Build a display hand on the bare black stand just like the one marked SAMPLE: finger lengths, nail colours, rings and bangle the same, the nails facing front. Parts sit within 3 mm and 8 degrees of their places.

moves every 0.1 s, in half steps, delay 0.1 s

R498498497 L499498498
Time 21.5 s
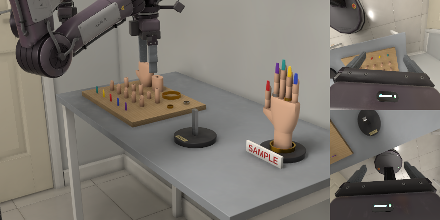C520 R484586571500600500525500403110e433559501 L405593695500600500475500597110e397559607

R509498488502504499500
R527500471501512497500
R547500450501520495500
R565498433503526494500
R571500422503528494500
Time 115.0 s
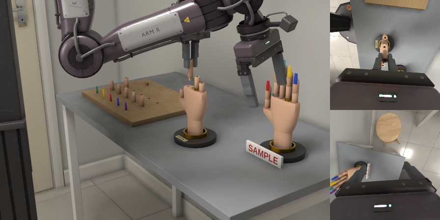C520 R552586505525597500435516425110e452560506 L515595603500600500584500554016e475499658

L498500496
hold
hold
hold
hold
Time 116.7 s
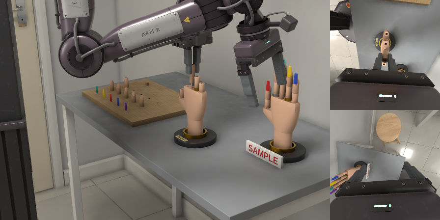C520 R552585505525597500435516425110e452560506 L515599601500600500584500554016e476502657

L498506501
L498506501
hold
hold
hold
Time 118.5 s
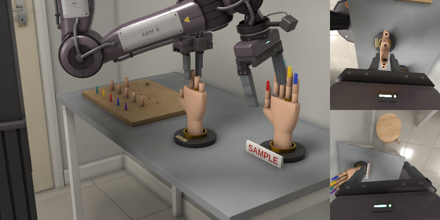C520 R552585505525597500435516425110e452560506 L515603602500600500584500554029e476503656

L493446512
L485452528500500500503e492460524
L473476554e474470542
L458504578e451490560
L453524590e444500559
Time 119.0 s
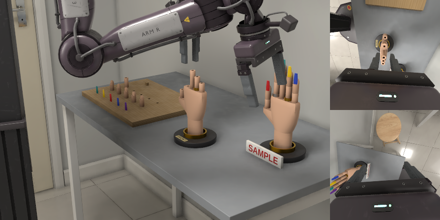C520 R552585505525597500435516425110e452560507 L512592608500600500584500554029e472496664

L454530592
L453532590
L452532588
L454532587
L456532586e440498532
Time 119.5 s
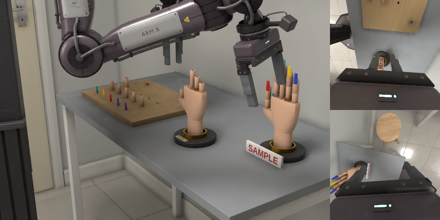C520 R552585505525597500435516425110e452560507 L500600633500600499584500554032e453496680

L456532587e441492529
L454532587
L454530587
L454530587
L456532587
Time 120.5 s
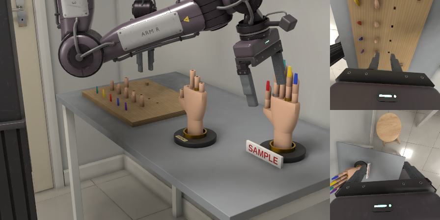C520 R552585506525597499435516425110e452560506 L474619685500600499585500553032e422496690

L453532586
L456530587
L456528587
L457528584
L459528580
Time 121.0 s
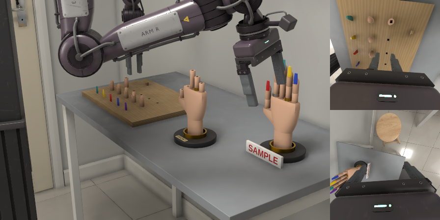C520 R552585506525597499435516425110e452560507 L462629710500600499584501554032e421500690

L463526574
L471518554
L479510535
L489504514
hold
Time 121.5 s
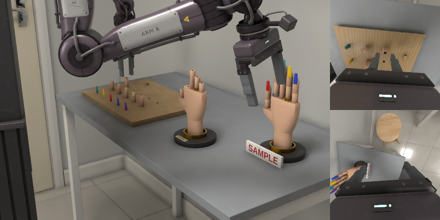C520 R552585506525597499435516425110e452560507 L455634725500600499585500553032e424505688

hold
hold
hold
hold
L500496496
hold
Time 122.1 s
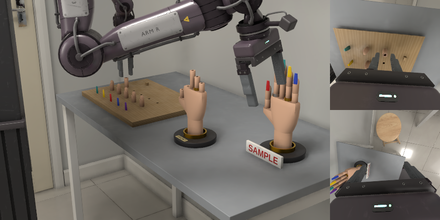C520 R552585506525597499435516425110e452560507 L454635725500600500584500554032e424505688

hold
hold
L499524498
L499548498
L498540496
L499516498
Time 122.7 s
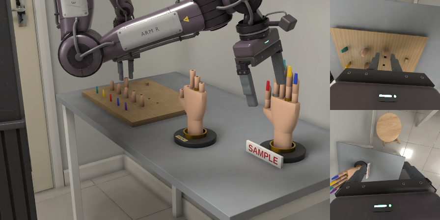C520 R552585506525597499435516425110e452560506 L454640725500600499584500554032e427510686

L499502498502500499500
hold
hold
L499498498500500500468
L499498498
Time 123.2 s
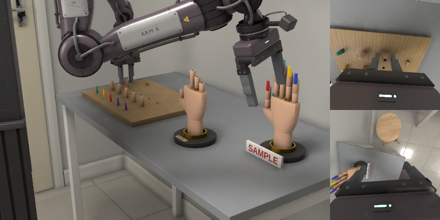C520 R552585506525597499435516425110e452560507 L454642725500600500584500554032e427513685

hold
hold
hold
hold
hold
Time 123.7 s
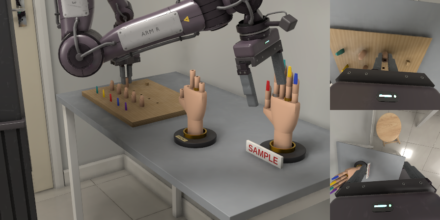C520 R552585506525597499435516425110e452560507 L454643725500600500584500553016e428513685

hold
L498474496
L502452490
L515442463
L529444432
L540452413
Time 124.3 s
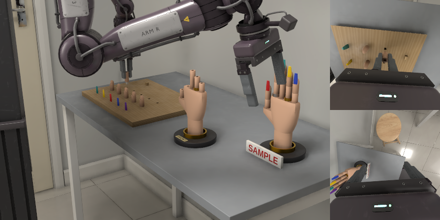C520 R552585506525597499435516425110e452560507 L456635722500600500584500554016e423504688

L544464405
L545468402
L546468404e514488502
L544470405
L545470402
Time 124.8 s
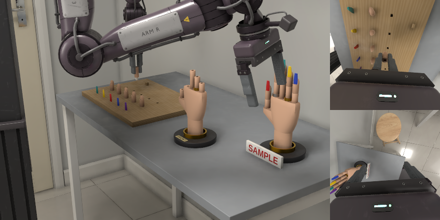C520 R552585506525597499435516425110e452560506 L470623694500600500584500553016e420497690

L544468400
L545468402
L543470403
L544470403e556506488
L545468402e564504484
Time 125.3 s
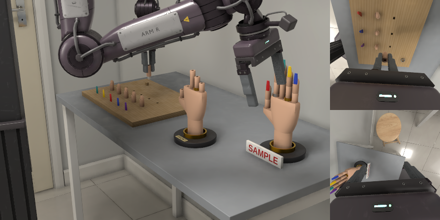C520 R552585506525597499435516425110e452560506 L481616670500600500584500554016e427498689

L545468402e568504480
L544470403
L546468404
L545468402
L544470403
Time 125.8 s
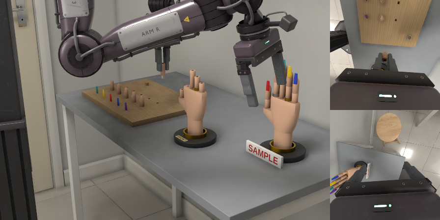C520 R552585505525597499435516425110e452560506 L494607643500600500584500554016e445499684

L544470405e578504450
L544470405e579498443
L543474405e572506438
L540482413e563508438
L530494434
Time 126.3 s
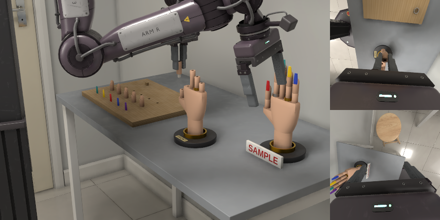C520 R552585505525597499435516425110e452560506 L508599614500600500584500554016e468501666

L519500457
L505502479
hold
hold
hold
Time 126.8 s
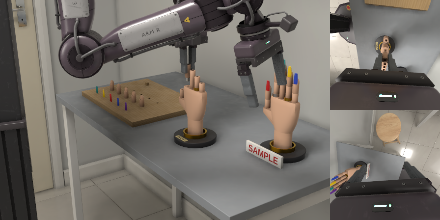C520 R552585505525597500435516425110e452560506 L512599606500600500584500554016e472502662

hold
hold
L499500503
L497500504
hold
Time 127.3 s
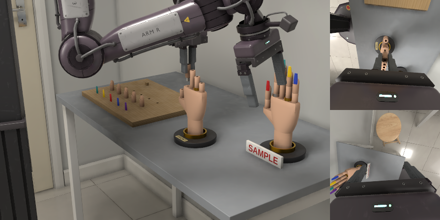C520 R552585505525597500435516425110e452560506 L512599607500600500584500554016e472502662

hold
hold
L499506498
L499514498
L499516498
L497512499
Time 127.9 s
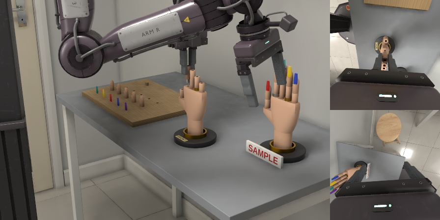C520 R552585505525597500435516425110e452560506 L512602606500600500584500553016e472504661

L498508501
L498506501
L498506501
L496506502
hold
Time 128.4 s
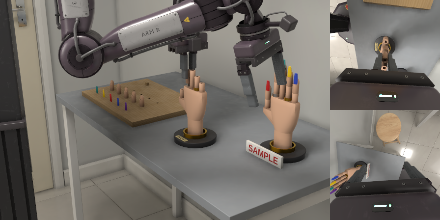C520 R552585505525597500435516425110e452560506 L512604606500600500584500554016e472505661

hold
L497498499
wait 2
L498504501
L498510501
L498510501
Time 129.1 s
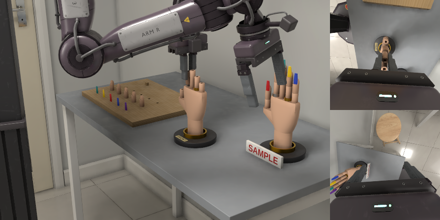C520 R552585505525597500435516425110e452560506 L512605606500600500584500553016e472506660

L498504501502500499513
hold
L497500499
hold
hold
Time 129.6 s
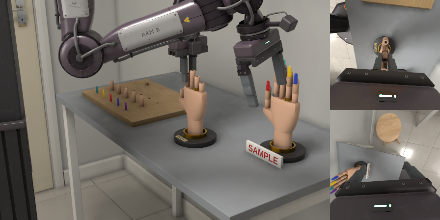C520 R552585505525597500435516425110e452560506 L512606606500600500585500553017e472506660

hold
hold
hold
L498476501
L498452501
L498438505
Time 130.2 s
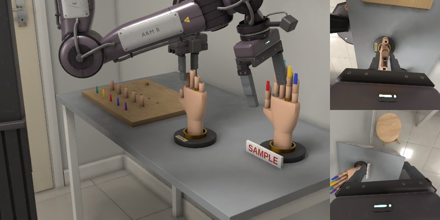C520 R552585505525597500435516425110e452560506 L512601606500600500585499553029e472504661

L495442513500500500508e499456516
L498472537
L499508561
L498538577
L498554581
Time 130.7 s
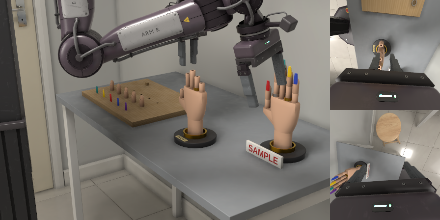C520 R552585505525597500435516425110e452560506 L512597616500600500585499553034e469498666

L498562581
L499564579
L499564579500500500500e481514512
L497564580
L500562578
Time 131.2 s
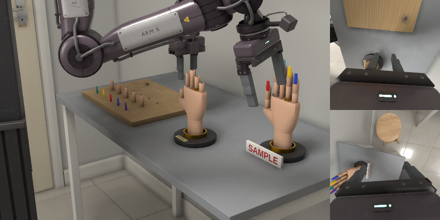C520 R552585505525597500435516425110e452560506 L513616641500600500585500553037e461504673

L499562579
L499562579
L498562577
L499560574
L500552567
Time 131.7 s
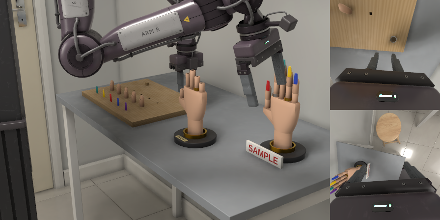C520 R552585505525597500435516425110e452560506 L513634663500600500585500553037e459512670

L500538549
L499524530
L498510514
hold
hold
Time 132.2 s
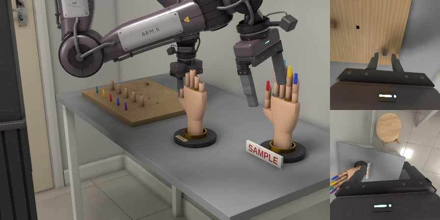C520 R552585505525597499435516425110e452560506 L513641671500600500585500553037e460517667

hold
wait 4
L498514496
L498528496
L496524497
L497512499
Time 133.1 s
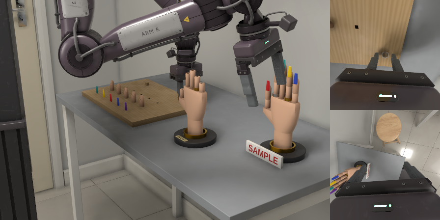C520 R552585505525597500435516425110e452560506 L513644670500600500585500553037e461520664

hold
L497500499
L497498499500500500463
hold
hold
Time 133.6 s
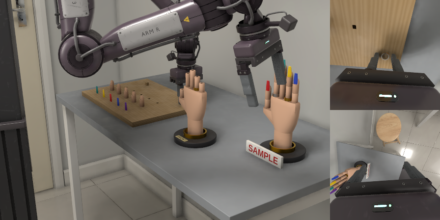C520 R552585505525597499435516425110e452560506 L513646670500600500585500553037e461521662

hold
hold
hold
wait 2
L498476496
L496454488e497462530
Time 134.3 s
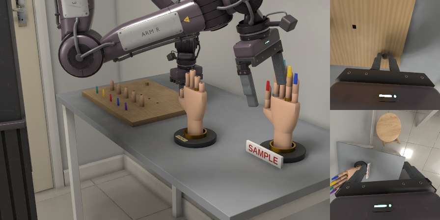C520 R552585505525597500435516425110e452560506 L513645670500600500585500553022e461521662

L497436470
L496426446
L498424432
L499430425
L497436421
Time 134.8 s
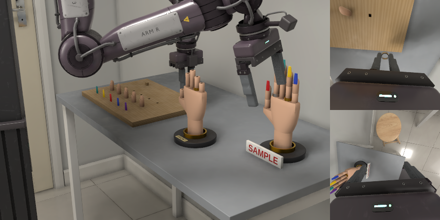C520 R552585505525597500435516425110e452560506 L513625656500600500585500553022e458507673

L496438419
L497436421e516474497
L497436421
L499438420
L498438419
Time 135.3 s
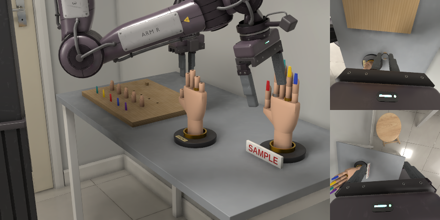C520 R552585505525597500435516425110e452560506 L512610636500600500585500553022e460502674

L496438419500498500500
L497444417
L497460417e540490463
L497478421
L498498441
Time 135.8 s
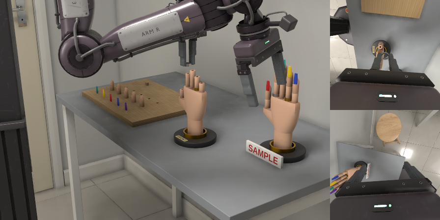C520 R552585505525597500435516425110e452560506 L512596613500600500584500554022e468498667

L498512463
L497510486
hold
hold
hold
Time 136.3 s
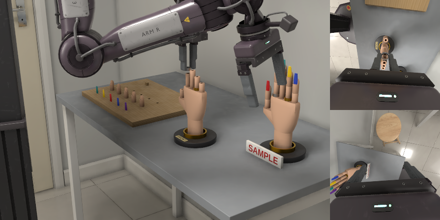C520 R552585505525597500435516425110e452560506 L512597607500600500584500554022e472500662

hold
hold
L499500498
L499504498
L497508499
L497508499
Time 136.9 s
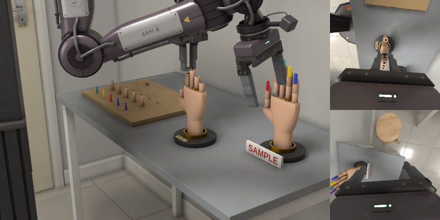C520 R552585505525597500435516425110e452560506 L512598606500600500584500554022e472501661

L497508499
L498508501
L498506501
L497504499
L497502499
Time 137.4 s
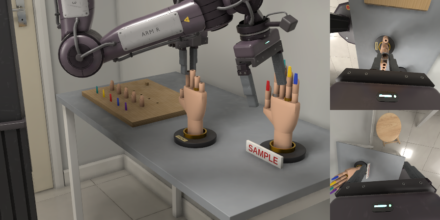C520 R552585505525597500435516425110e452560506 L512600606500600500584500554022e473502661

hold
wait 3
L497500504
hold
hold
hold
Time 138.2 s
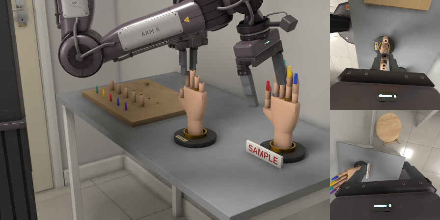C520 R552585505525597500435516425110e452560506 L512601606500600500584500554022e472502661

L497530499
L497558499
L497546499
L500516500500500500513
L498502501
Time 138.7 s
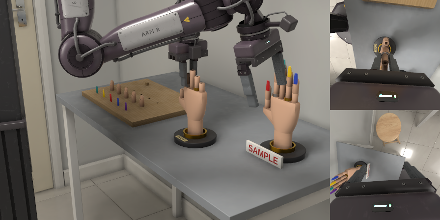C520 R552585505525597500435516425110e452560506 L512610606500600500584500554022e473507659

hold
hold
hold
hold
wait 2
L498476501
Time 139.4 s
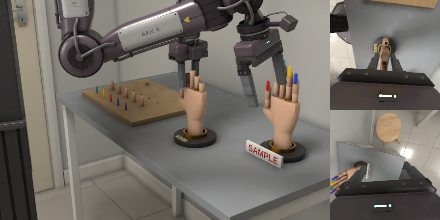C520 R552585505525597500435516425110e452560506 L512610606500600500584500554035e473507659

L498450501
L496430502e501462515
L490422507e498456519
L475442526
L457476544500500500483
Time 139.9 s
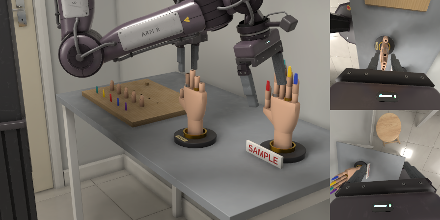C520 R552585505525597500435516425110e452560506 L512596607500600500584500554035e472499663

L443510561
L436530569
L433544568
L435548568500502500500
L437550567e436504538
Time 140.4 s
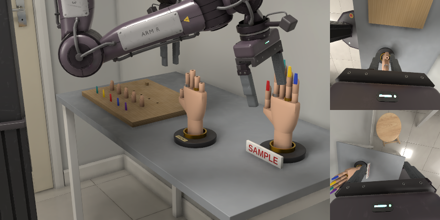C520 R552585505525597500435516425110e452560507 L495600625500600500584500554018e453500679

L439548566
L438548564
L438550564
L439550566
L439548566
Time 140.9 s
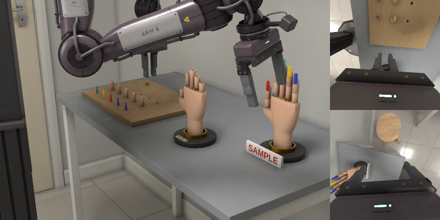C520 R552585505525597500435516425110e452560507 L479614643500600500585500553018e434501687

L438548564
L438548564e455498509
L438548564e461494508
L441544565
L437542567
